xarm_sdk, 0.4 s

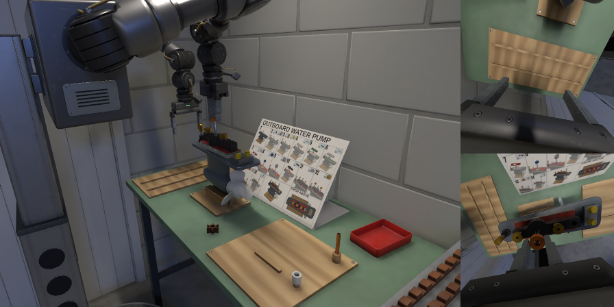R 449 -31 319, 0 1 -100, 4 -100 -1, 29. L 469 250 213, 0 0 -100, -100 -4 0, 110. Base. Camera -77 -959 560, 50 80 -34, 84 -54 -3
right.set_servo_cartesian([449.1, -31.3, 318.7, -179.6, -0.2, 2.0])
right.set_gripper_position(222)
left.set_servo_cartesian([468.7, 250.1, 212.5, -180.0, -0.3, -88.0])
left.set_gripper_position(850)
base.move(0.0, 0.0, 0.0)

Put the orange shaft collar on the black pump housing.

right.set_servo_cartesian([449.0, -31.3, 308.2, -179.9, 0.2, 2.0])
right.set_gripper_position(152)
left.set_servo_cartesian([468.7, 249.9, 212.6, -180.0, -0.2, -88.0])
